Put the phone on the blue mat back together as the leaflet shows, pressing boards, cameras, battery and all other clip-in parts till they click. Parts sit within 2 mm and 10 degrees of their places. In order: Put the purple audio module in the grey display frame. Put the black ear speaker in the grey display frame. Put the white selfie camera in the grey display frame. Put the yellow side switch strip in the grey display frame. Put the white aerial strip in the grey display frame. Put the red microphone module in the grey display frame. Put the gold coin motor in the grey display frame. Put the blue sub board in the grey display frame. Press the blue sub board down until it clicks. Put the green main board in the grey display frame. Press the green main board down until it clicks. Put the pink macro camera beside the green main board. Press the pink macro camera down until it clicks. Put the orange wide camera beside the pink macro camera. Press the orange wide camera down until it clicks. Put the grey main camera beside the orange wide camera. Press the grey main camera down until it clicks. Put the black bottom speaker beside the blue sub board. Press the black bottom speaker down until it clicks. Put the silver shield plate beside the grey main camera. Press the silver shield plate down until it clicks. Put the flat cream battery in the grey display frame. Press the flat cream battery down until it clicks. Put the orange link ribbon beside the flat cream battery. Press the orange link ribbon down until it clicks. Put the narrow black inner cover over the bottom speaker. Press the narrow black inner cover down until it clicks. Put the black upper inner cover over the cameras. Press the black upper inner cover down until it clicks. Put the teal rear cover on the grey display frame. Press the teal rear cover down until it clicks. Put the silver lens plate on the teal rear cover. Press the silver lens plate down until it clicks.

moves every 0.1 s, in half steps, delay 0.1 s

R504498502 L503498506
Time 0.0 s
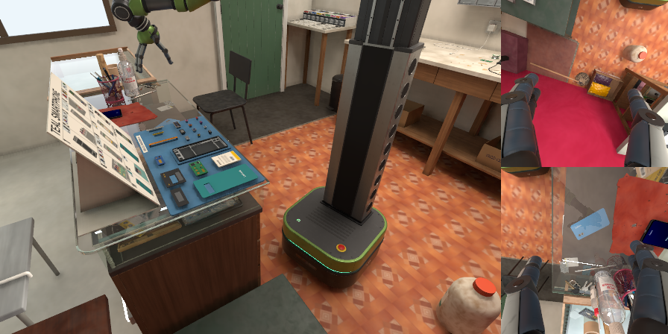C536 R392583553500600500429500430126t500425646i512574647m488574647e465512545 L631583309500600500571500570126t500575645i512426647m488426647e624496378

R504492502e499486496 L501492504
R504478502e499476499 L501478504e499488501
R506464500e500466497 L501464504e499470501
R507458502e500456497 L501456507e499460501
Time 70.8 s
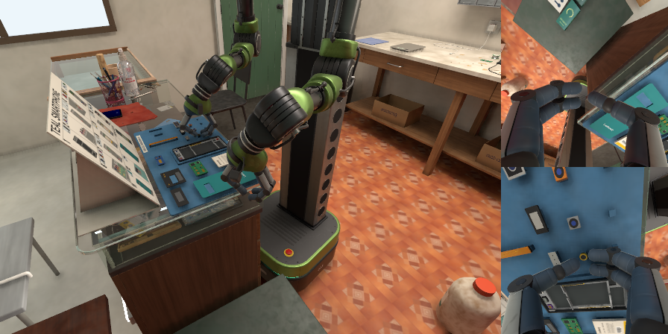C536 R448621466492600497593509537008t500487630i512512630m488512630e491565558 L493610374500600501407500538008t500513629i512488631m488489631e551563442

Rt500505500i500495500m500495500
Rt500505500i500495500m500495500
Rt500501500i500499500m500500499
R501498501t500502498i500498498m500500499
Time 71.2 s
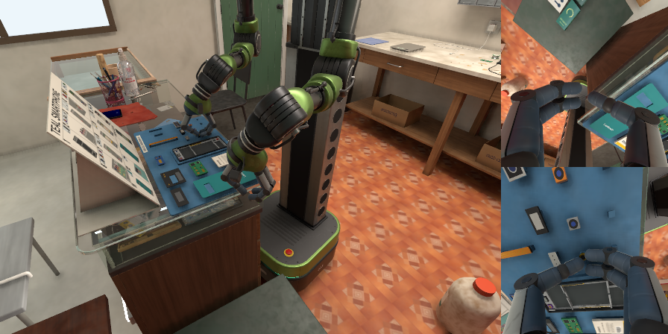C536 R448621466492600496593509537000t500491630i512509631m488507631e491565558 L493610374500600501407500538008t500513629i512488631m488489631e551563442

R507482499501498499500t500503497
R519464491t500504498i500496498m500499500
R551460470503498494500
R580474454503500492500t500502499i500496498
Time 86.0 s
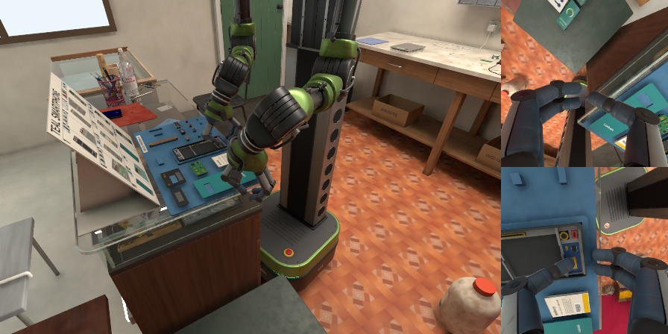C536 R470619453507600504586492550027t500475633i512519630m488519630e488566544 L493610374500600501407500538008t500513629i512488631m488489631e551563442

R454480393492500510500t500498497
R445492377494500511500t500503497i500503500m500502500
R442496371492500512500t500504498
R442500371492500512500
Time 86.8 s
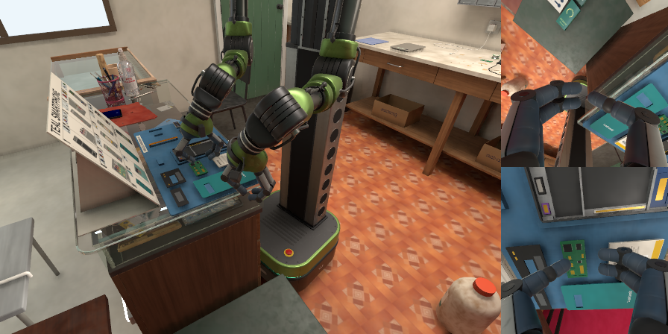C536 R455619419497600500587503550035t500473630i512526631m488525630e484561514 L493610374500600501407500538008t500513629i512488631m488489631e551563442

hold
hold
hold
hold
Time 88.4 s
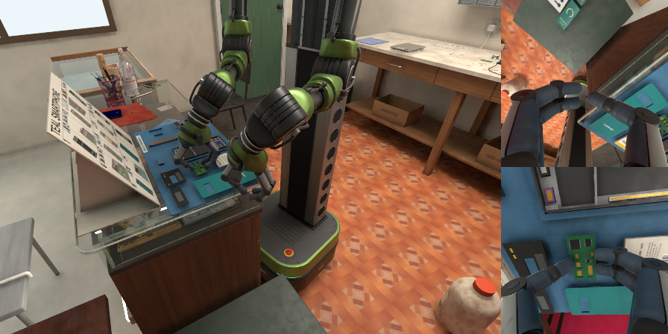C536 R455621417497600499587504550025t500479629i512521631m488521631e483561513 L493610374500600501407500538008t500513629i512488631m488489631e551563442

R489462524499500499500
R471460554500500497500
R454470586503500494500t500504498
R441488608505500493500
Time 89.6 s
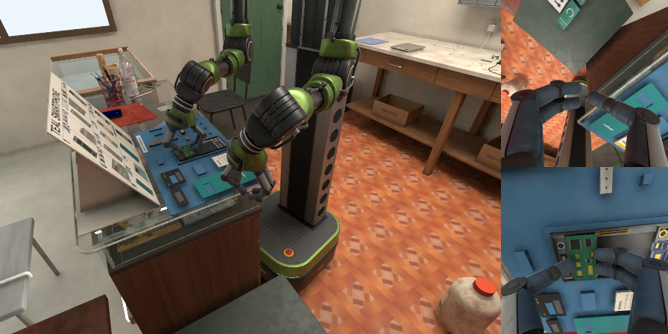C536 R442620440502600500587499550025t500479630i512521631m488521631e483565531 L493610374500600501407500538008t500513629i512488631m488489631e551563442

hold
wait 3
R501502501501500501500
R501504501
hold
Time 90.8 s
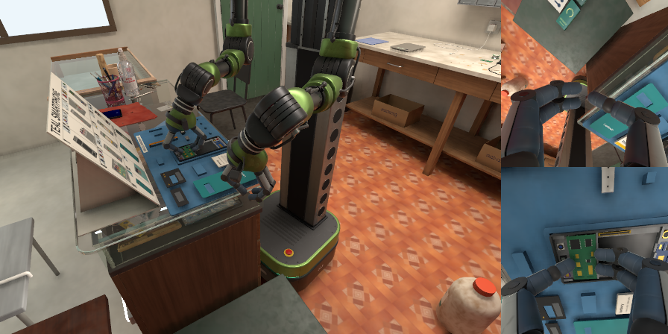C536 R442621440501600501587499550025t500479630i512521631m488521631e483565531 L493610374500600501407500538008t500513629i512488631m488489631e551563442

hold
Rt500503499i500498499m500498499
Rt500501500i500499500m500499500
Rt500499500i500501500m500501500
Rt500498500i500503500m500503500
Rt500497500i500504500m500504500
Rt500497500i500502500m500502500
hold
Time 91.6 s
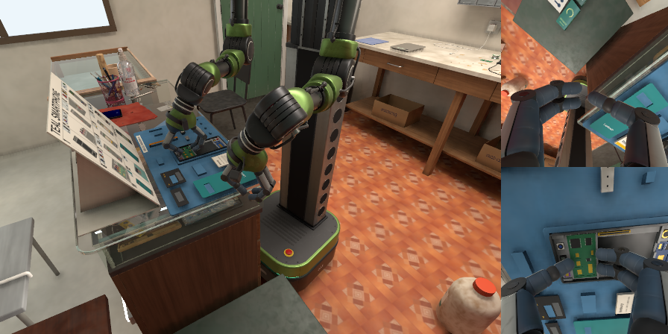C536 R442621440501600501587499550030t500477630i512524631m488524631e483565531 L493610374500600501407500538008t500513629i512488631m488489631e551563442

hold
Rt500499500
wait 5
R500496503
R500494503
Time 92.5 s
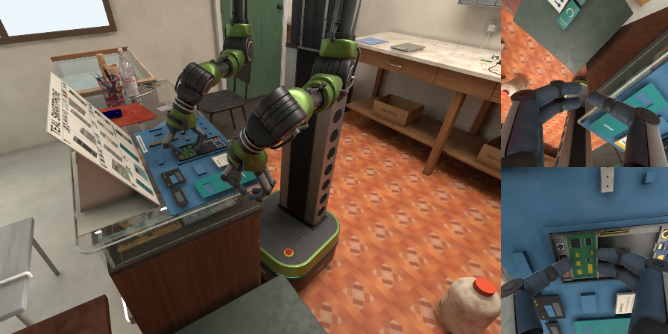C536 R442621440501600501587499550032t500475630i512524631m488524631e483565531 L493610374500600501407500538008t500513629i512488631m488489631e551563442

R505494506501500499500
R511496509502500496500
R518498514505500493500
R523498517505500490500
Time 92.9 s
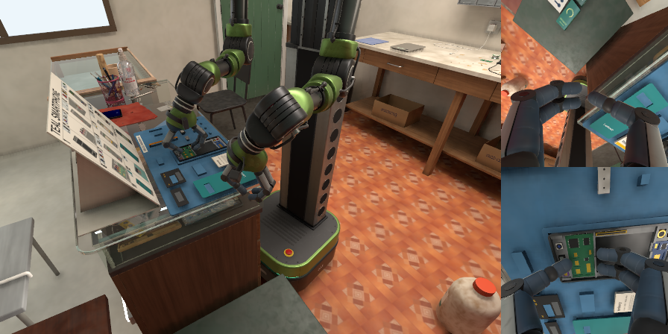C536 R443620441502600502587497550032t500475630i512524631m488524631e483565531 L493610374500600501407500538008t500513629i512488631m488489631e551563442

R523498517505500490500
R518498514503500492500
R511502509
R505506506
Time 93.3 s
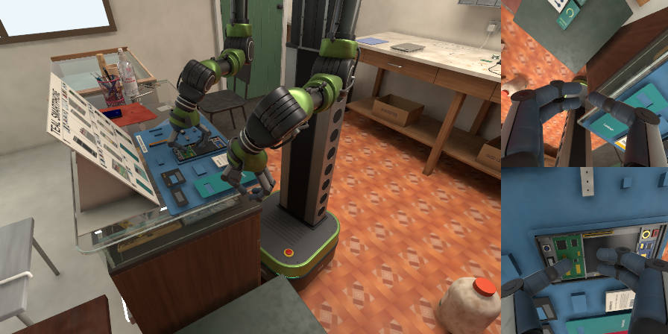C536 R446620443507600504586492550032t500475630i512524631m488524631e484565532 L493610374500600501407500538008t500513629i512488631m488489631e551563442

R501510504
R500514506
R500518506
R501520507
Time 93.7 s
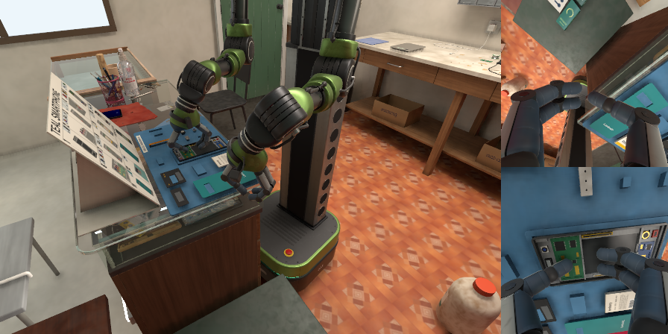C536 R446621443507600503586492550031t500476628i512524631m488524631e484565532 L493610374500600501407500538008t500513629i512488631m488489631e551563442

R501520507
Rt500497503
hold
Rt500496504
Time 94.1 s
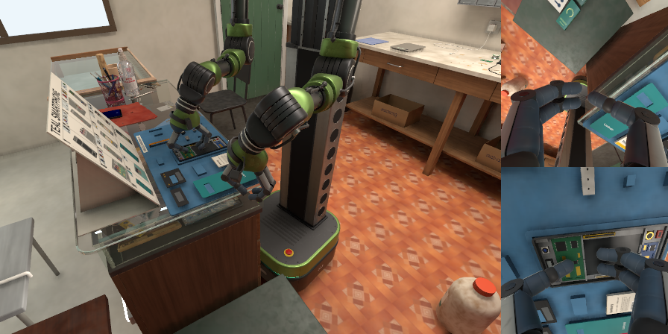C536 R446622442506600503586493550029t500478627i512524631m488524631e484565532 L493610374500600501407500538008t500513629i512488631m488489631e551563442

Rt500495505
Rt500494505
R504508507
R505496506t500493506
R504482513503502497500
R497466527501502499500t500493505
R486460556498506504500t500505500i500491500m500491500
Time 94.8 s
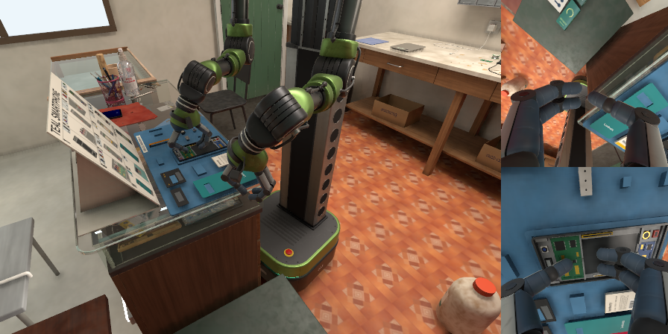C536 R447620443507600504587492550034t500473632i512524631m488524631e484566533 L493610374500600501407500538008t500513629i512488631m488489631e551563442

R476466592497512511500t500507497i500489500m500489500
R467480624494518517500t500504497i500495500m500495500
R462492643492522521500t500508498i500495499m500495499
R461496647492524521500t500506499
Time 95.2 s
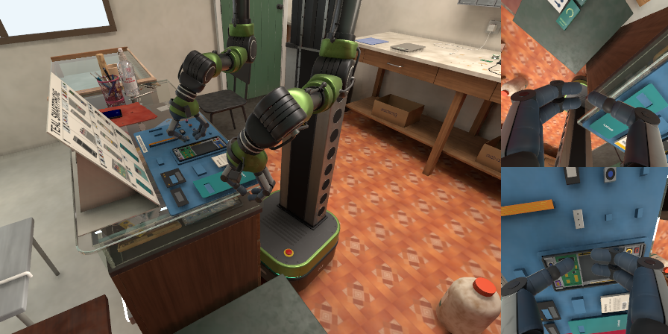C536 R442616457501600501590498544022t500478630i512516631m488516631e489566548 L493610374500600501407500538008t500513629i512488631m488489631e551563442

R459498648492524521500i500497500m500497500
R461500647492524521500t500502499i500499500m500499500
R461504647493522522500t500506497i500495498m500495498
R467514627493518520500t500502499i500498499m500498499
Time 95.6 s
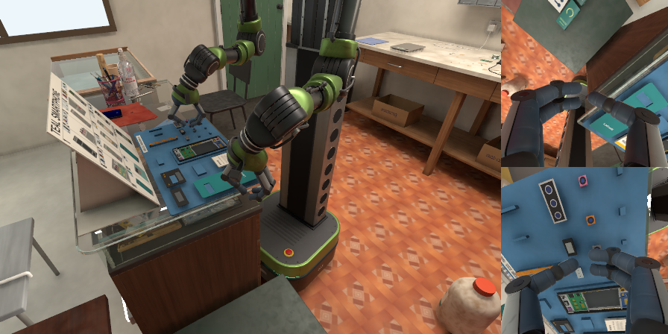C536 R436615480490599497594510532013t500484629i512513631m488513631e500563566 L493610374500600501407500538008t500513629i512488631m488489631e551563442

R476530595t500505497i500496498m500496498
R486536559t500499502i500502501m500502501
hold
hold
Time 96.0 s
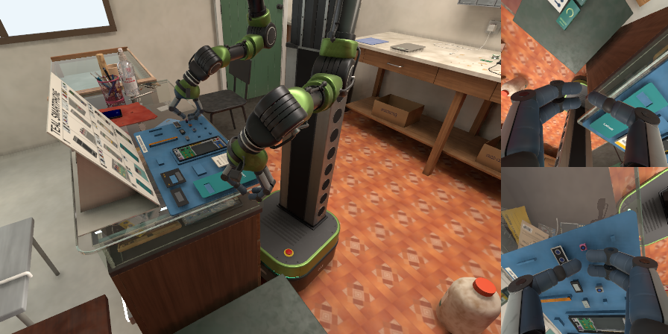C536 R432619494484599495595517525006t500488627i512510629m488510629e507560572 L493610374500600501407500538008t500513629i512488631m488489631e551563442

hold
hold
R503500503
hold
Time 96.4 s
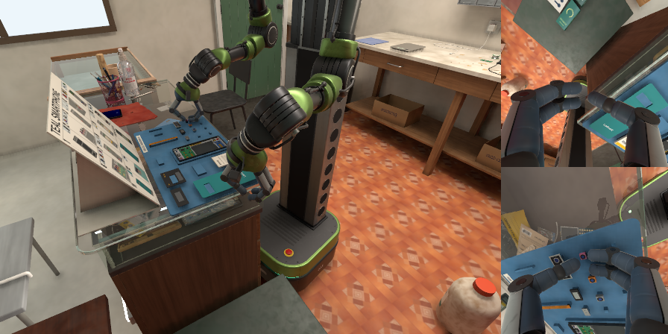C536 R431621495483598495595517525010t500486630i512513630m488513630e508560572 L493610374500600501407500538008t500513629i512488631m488489631e551563442

hold
hold
hold
hold
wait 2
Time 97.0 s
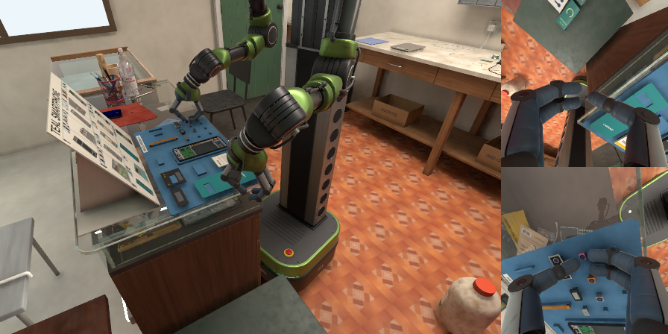C536 R431621495483598496595517525010t500486630i512513630m488513630e508560572 L493610374500600501407500538008t500513629i512488631m488489631e551563442

hold
Rt500505500i500495500m500495500
hold
Rt500505500i500495500
Rt500505500i500495500m500495500
Rt500501500i500499500m500500501
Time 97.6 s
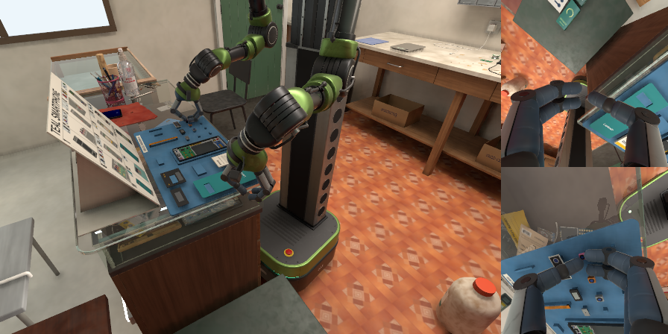C536 R431621495483598496595517525000t500491630i512508631m488508630e508560572 L493610374500600501407500538008t500513629i512488631m488489631e551563442

Rt500502498i500498499m500499499
R501490499t500503497m500499499
R500474494
R504464472t500504498i500496498m500498499
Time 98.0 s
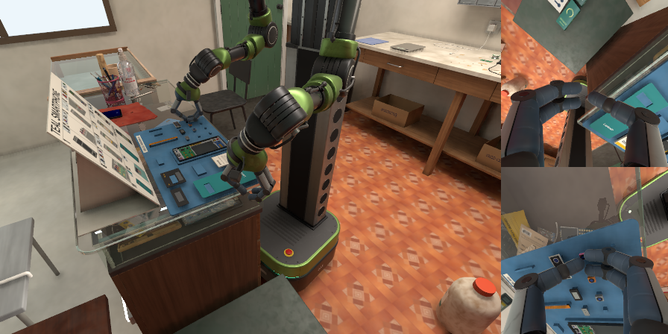C536 R431619495483598496595517525000t500492629i512509631m488506630e508560572 L493610374500600501407500538008t500513629i512488631m488489631e551563442

R510466437501500499500
R516476402500500497500t500503499
R520486376502500496500
R522494367
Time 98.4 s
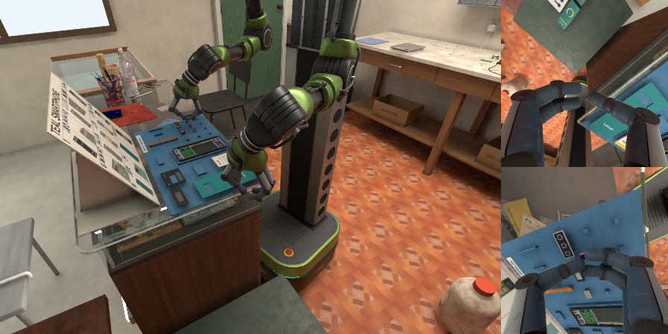C536 R433615482484599496595517525000t500492629i512509631m488505629e499563566 L493610374500600500407500538008t500513629i512488631m488489631e551563442

R522496364502500496500
R522498364500500494500
R522496364
R523498365499500496500
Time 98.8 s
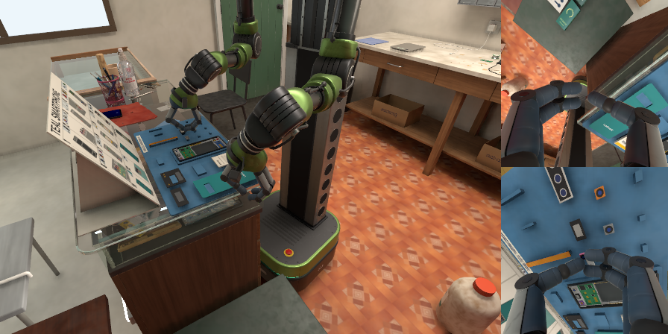C536 R436615461486599497596514525000t500492629i512509631m488505629e489566549 L493610374500600500407500538008t500513629i512488631m488489631e551563442

R522500367499500496500
R519512385
R514526417500500497500
R508532452
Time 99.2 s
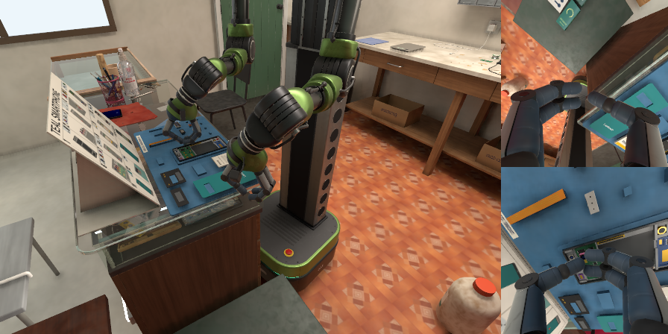C536 R439617442488599497596513525000t500492629i512509631m488505629e484565532 L493610374500600501407500538008t500513629i512488631m488489631e551563442

R505524479
hold
Ri500495497
hold
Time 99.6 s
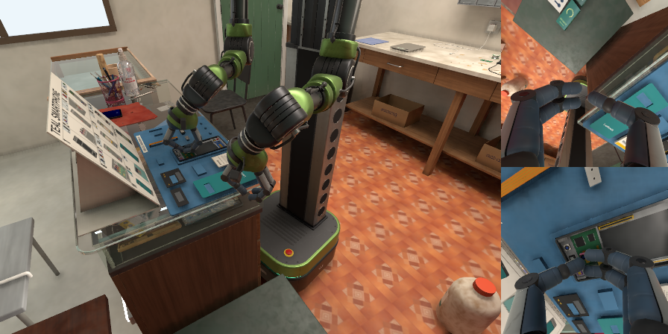C536 R440620439488599497596512525000t500492629i512509631m488505629e484565529 L493610374500600501407500538008t500513629i512488631m488489631e551563442

hold
hold
hold
hold
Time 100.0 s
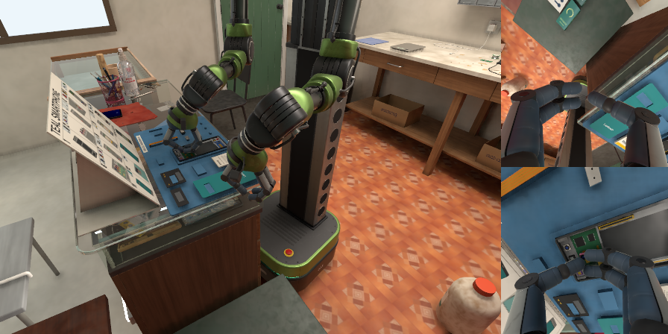C536 R440620439488599497596512525000t500492630i512509631m488505629e484565529 L493610374500600501407500538008t500513629i512488631m488489631e551563442

R500502506500496494500
R500504506499492490500
R498504504501492489500
R500500503499494493500
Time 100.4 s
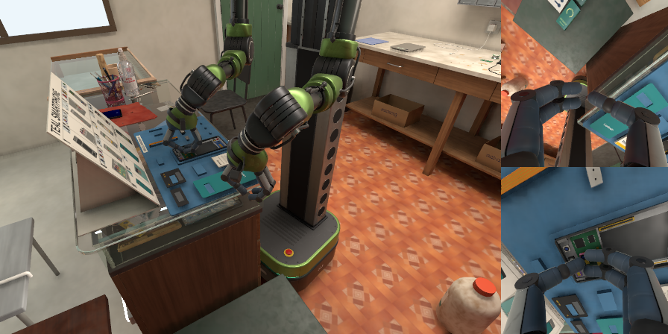C536 R440621439492600497596508528000t500492630i512509631m488505629e484565529 L493610374500600501407500538008t500513629i512488631m488489631e551563442

hold
hold
hold
Rt500502499i500496497
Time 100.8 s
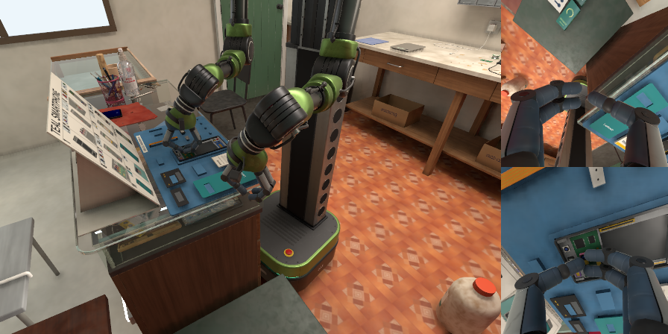C536 R440620439494600496595507529000t500492630i512509631m488505629e484565529 L493610374500600501407500538008t500513629i512488631m488489631e551563442

Rt500501500i500499499
Rt500499500i500501500m500501500
Rt500498500i500502500m500503500
Rt500496500i500504500m500504500
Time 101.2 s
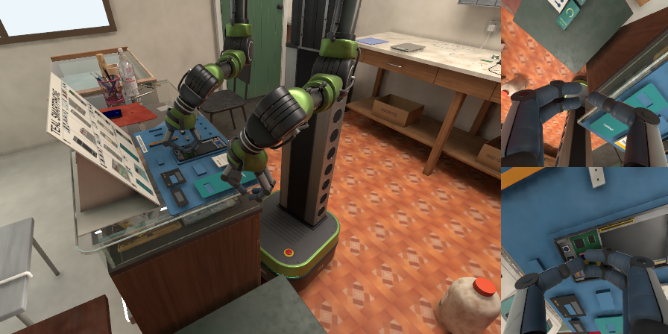C536 R440620439494600496595507529000t500491630i512509631m488506629e484565530 L493610374500600501407500538008t500513629i512488631m488489631e551563442

Ri500502500m500504501
Rm500503501
Rm500502501
hold
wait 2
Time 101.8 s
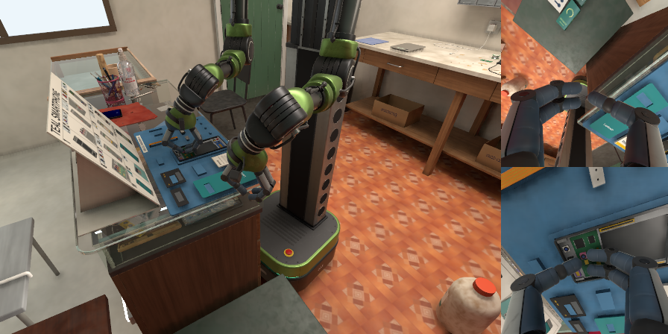C536 R440620439494600496595507529006t500488630i512511631m488510630e484565529 L493610374500600501407500538008t500513629i512488631m488489631e551563442

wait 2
R500496503t500497500i500503500m500504501
R500492503
R501492504500496497500
R503494506503492494500
R505498509506486489500
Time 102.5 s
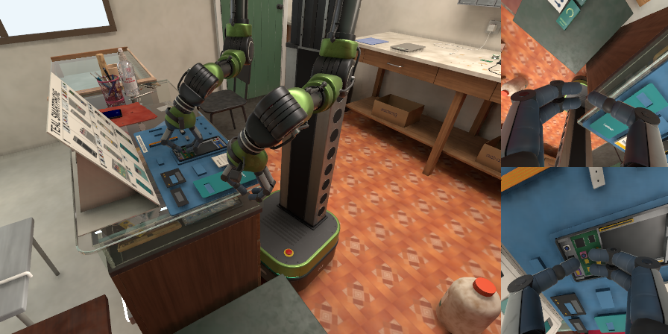C536 R440620439495600497595506531012t500485630i512514631m488514631e483565530 L493610374500600501407500538008t500513629i512488631m488489631e551563442

R507498510509480486500
R508498512509476483500
R506498513509474483500
R505500512506478486500
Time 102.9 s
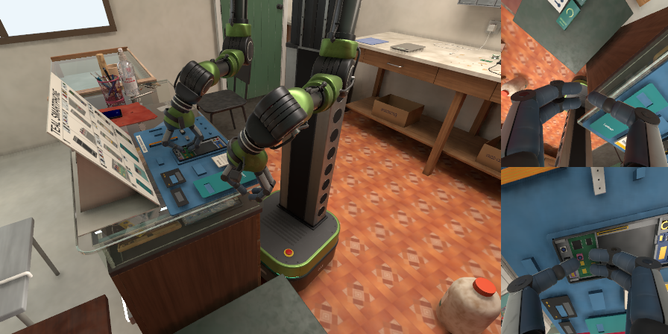C536 R441620441503600502591497541012t500485630i512514631m488514631e483565529 L493610374500600501407500538008t500513629i512488631m488489631e551563442

R505500509503484489500
R504504507502492493500
R503506506502496496500
R501510504
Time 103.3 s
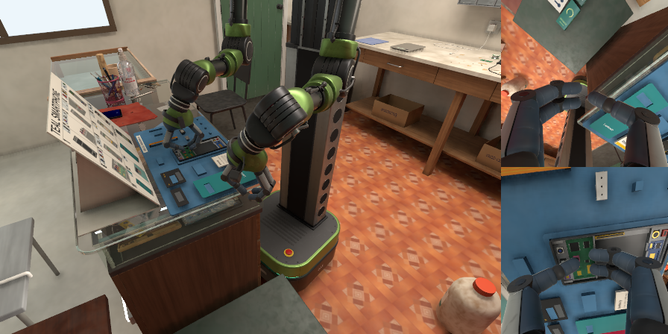C536 R442620442507600504588492548012t500485630i512514631m488514631e482565529 L493610374500600501407500538008t500513629i512488631m488489631e551563442

R500514506
R500518506
R501522507
Rt500498502
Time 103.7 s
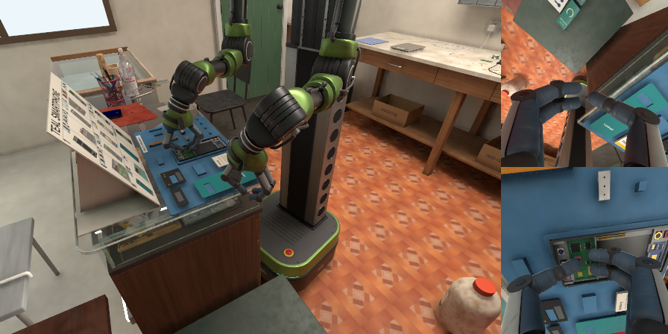C536 R441621441507600504587492548010t500487627i512514631m488514631e482565529 L493610374500600501407500538008t500513629i512488631m488489631e551563442

Rt500497503
Rt500496504
R504516510
Rt500495506
Rt500494506
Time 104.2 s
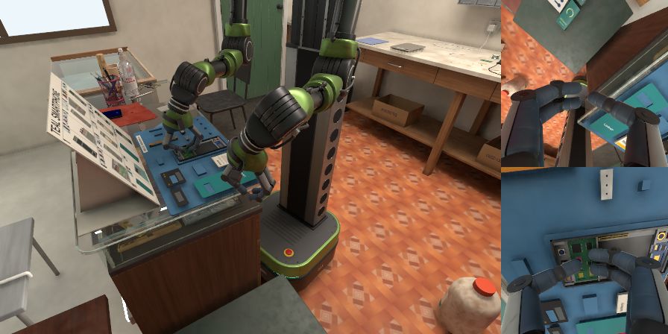C536 R441621441507600503587492548010t500487627i512514631m488514631e482565529 L493610374500600501407500538008t500513629i512488631m488489631e551563442

R505508509
R507496507t500493507
R505482512
R503468519500502500500t500493506
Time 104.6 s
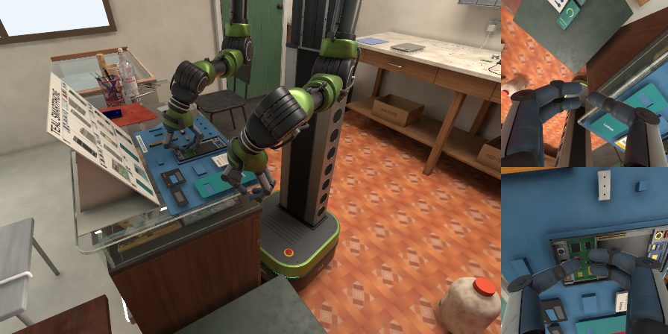C536 R442620441507600504587492548011t500486629i512514631m488514631e482565529 L493610374500600501407500538008t500513629i512488631m488489631e551563442

R498462542498506504500
R494468576495510510500t500500499
R489480607495514515500t500504496
R489490627493518520500
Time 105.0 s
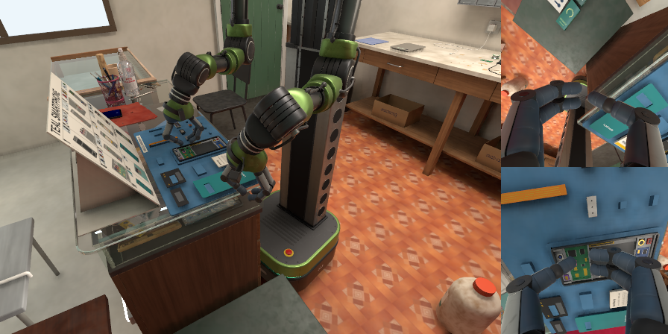C536 R441615451504600502590496544015t500482632i512514631m488514631e485566538 L493610374500600501407500538008t500513629i512488631m488489631e551563442

R487496631492518521500t500503497
R488498633492518521500
R487502631493518520500
R487506628492518518500
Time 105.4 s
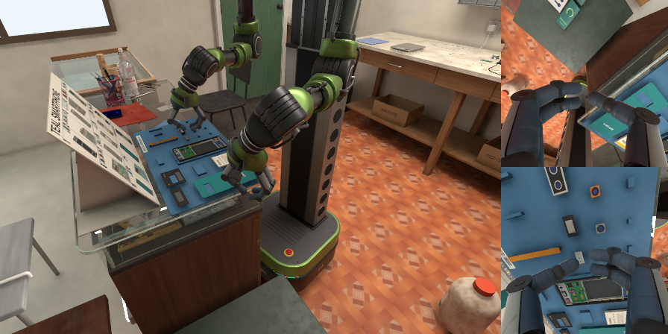C536 R439615469494600498593506536013t500484630i512514631m488514631e491566553 L493610374500600501407500538008t500513629i512488631m488489631e551563442

R489518607495514515500
R494534576
R497538541
hold
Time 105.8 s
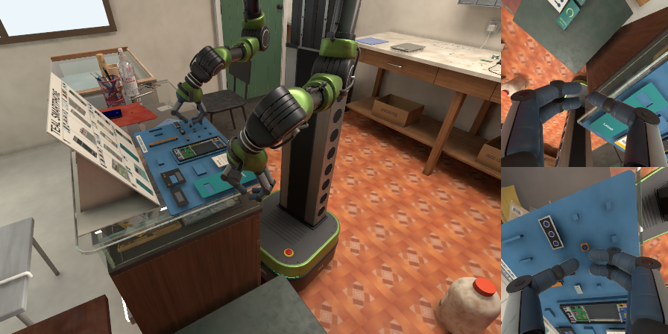C536 R437619485486599496595514529012t500485629i512514631m488514631e500562569 L493610374500600501407500538008t500513629i512488631m488489631e551563442

R500514506
hold
hold
hold
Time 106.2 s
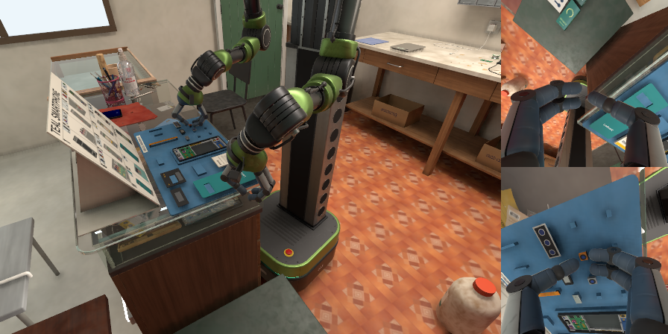C536 R436621486486599496595515529012t500485629i512514631m488514631e501562569 L493610374500600501407500538008t500513629i512488631m488489631e551563442

hold
hold
hold
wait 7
R501498499
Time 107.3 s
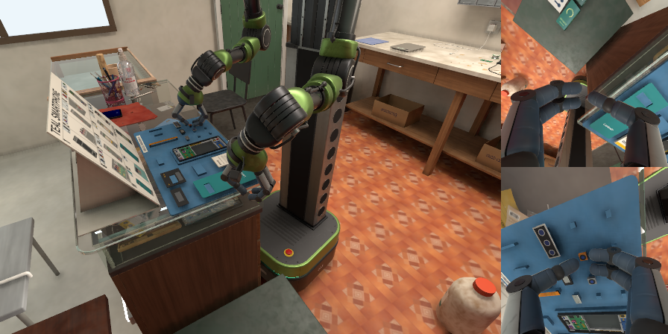C536 R436621486486599496595515529012t500485629i512514631m488514631e501562569 L493610374500600501407500538008t500513629i512488631m488489631e551563442

Rt500504500i500495500m500495500
Rt500505500
Rt500505500i500495500m500494500
R501500501t500505500i500494500m500494500
Rt500505500i500495500m500495500
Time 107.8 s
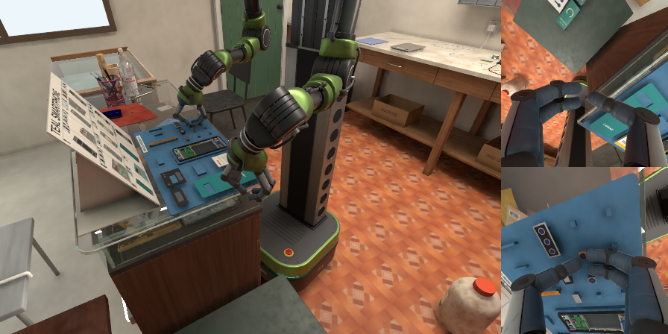C536 R437621485486599496595515529003t500489629i512509631m488509631e501562569 L493610374500600501407500538008t500513629i512488631m488489631e551563442

Rt500501500i500499500m500499500
Rt500502498i500498498m500499499
Rt500503497i500496497m500499498
hold
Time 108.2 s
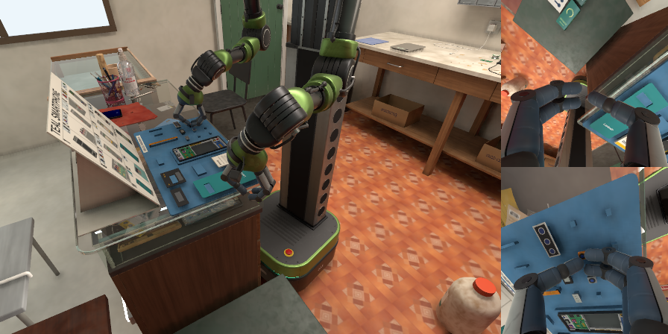C536 R437621485486599496595515529000t500490630i512509632m488506631e501562569 L493610374500600501407500538008t500513629i512488631m488489631e551563442

Rt500504498m500498499
R501496501
R502480496
R504464483
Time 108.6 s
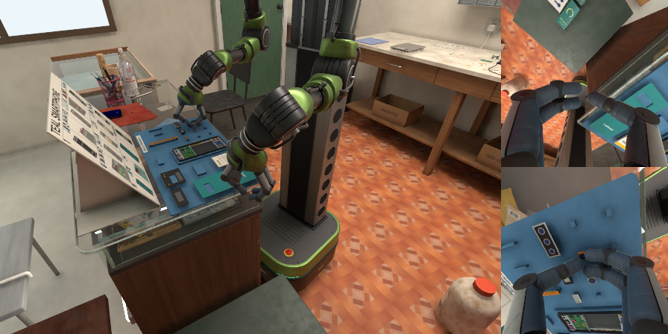C536 R437621485486599496595515529000t500491630i512509632m488504629e500562569 L493610374500600501407500538008t500513629i512488631m488489631e551563442

R505462446499500499500
R511472408500500497500
R511484376
R515492362500502494500
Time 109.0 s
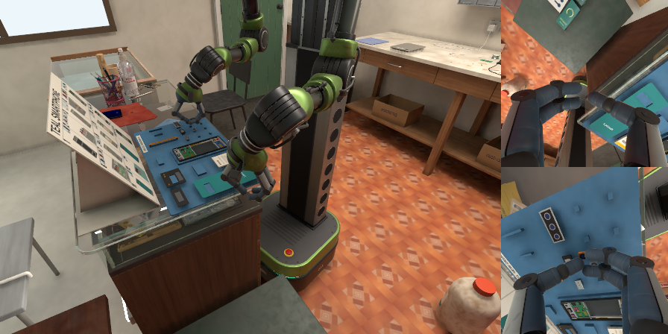C536 R437616477487599496595514529000t500491630i512509632m488504629e494564561 L493610374500600500407500538008t500513629i512488631m488489631e551563442

R515494356500502494500
R517496355500502494500
R517498355500500494500
R516504363
